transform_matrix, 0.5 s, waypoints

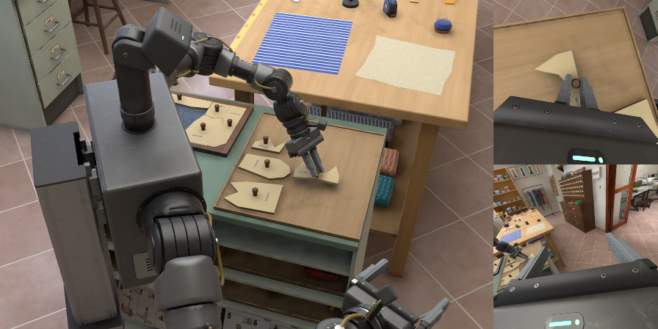R 424 -439 1248, 88 46 -14, 47 -88 1, 110. L 579 293 860, 28 -51 -81, -88 -47 0, 17. Base. Camera -38 -1000 2087, 22 73 -65, 96 -30 0
right matrix: 0.122 0.468 0.875 0.424 0.077 -0.883 0.462 -0.439 0.990 0.011 -0.144 1.248; gripper: 0.110
left matrix: 0.385 -0.881 0.275 0.579 -0.717 -0.473 -0.512 0.293 0.581 0.000 -0.814 0.860; gripper: 0.017
base: 0.000 0.000 0.000

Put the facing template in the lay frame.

right matrix: 0.122 0.468 0.875 0.423 0.077 -0.884 0.462 -0.439 0.990 0.011 -0.144 1.248
left matrix: 0.385 -0.881 0.274 0.579 -0.717 -0.472 -0.512 0.293 0.581 0.001 -0.814 0.888; gripper: 0.000
